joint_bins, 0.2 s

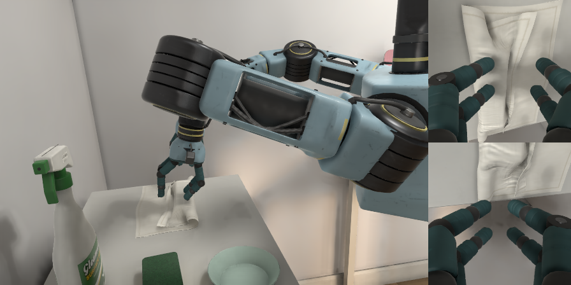R joints 110 5 -117 62 110 -68 12, 606 -13 76, 25 3 -97, 74 64 21, 17, tips 19 -16 131, 19 17 131, -19 16 131, -19 -17 131. L joints 119 31 -119 102 -82 76 104, 501 147 63, 18 16 -97, 76 60 24, 45, tips 19 47 131, 19 -13 131, -19 -14 131, -19 47 131. Torso joints 562. Base. Camera 36 694 399, 52 -80 -29, -85 -53 -7

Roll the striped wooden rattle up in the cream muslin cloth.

131 145 127 134 144 108 114 38 128 128 128 128 128 128 128 128 128 128 128 128 123 100 130 115 123 127 145 102 128 128 128 128 128 128 128 128 128 128 128 128 128 128 128 128
